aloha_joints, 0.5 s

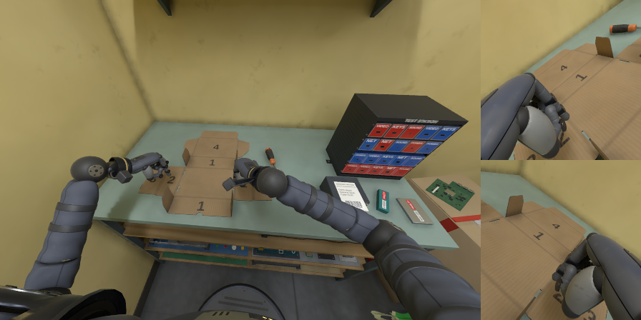R joints 47 21 -65 117 18 -73 61, 490 70 98, 15 30 -94, 90 35 25, 0, tips 21 44 81, 17 48 124, 6 44 74, -10 40 66, -22 39 59. L joints -1 38 20 117 66 -73 -8, 481 330 99, 17 -30 -94, -92 29 -26, 0, tips 21 -44 81, 17 -48 125, 6 -43 74, -10 -40 66, -22 -39 59. Torso joints 708. Base. Head 7 46. Camera 132 11 571, 69 8 -72, 12 -99 0
[-0.021, 0.659, 0.341, 2.049, 1.154, -1.275, -0.138, 0.00, 0.021, -0.044, 0.081, 0.017, -0.048, 0.125, 0.006, -0.043, 0.074, -0.010, -0.040, 0.066, -0.022, -0.039, 0.059, 0.821, 0.362, -1.139, 2.039, 0.315, -1.267, 1.062, 0.00, 0.021, 0.044, 0.081, 0.017, 0.048, 0.124, 0.006, 0.044, 0.074, -0.010, 0.040, 0.066, -0.022, 0.039, 0.059, 0.708, 0.000, 0.000, 0.000, 0.120, 0.800]

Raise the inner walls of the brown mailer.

[0.013, 0.796, 0.375, 1.775, 1.186, -1.242, -0.429, 0.00, 0.021, -0.044, 0.081, 0.017, -0.048, 0.125, 0.006, -0.043, 0.075, -0.010, -0.040, 0.066, -0.022, -0.039, 0.060, 0.859, 0.622, -1.124, 2.064, 0.456, -1.226, 0.879, 0.00, 0.022, 0.045, 0.080, 0.017, 0.047, 0.125, 0.006, 0.044, 0.074, -0.010, 0.040, 0.067, -0.022, 0.039, 0.059, 0.709, 0.000, 0.000, 0.000, 0.120, 0.800]
